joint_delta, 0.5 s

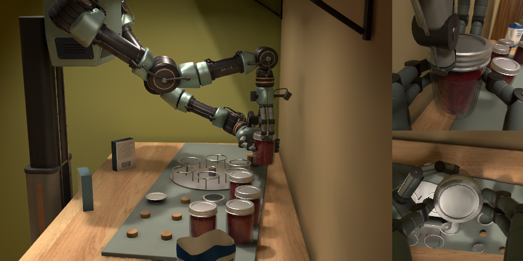R joints 47 -16 55 -12 -103 92, 632 -95 203, 1 -1 -100, 13 -99 2, 63, tips 0 -41 145, 12 40 147, -12 40 146. L joints 31 -12 37 -95 56 159, 632 -95 153, 40 -91 -13, -91 -41 0, 61, tips 0 39 145, 12 -39 146, -12 -40 146. Torso joints 932. Base. Camera 541 -1708 587, -8 97 -23, 100 8 -1

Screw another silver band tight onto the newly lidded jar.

R501500493499505863485t500529493i500476496m500477496 L499500501501499498486t500464488i500531492m500531492 B500500500
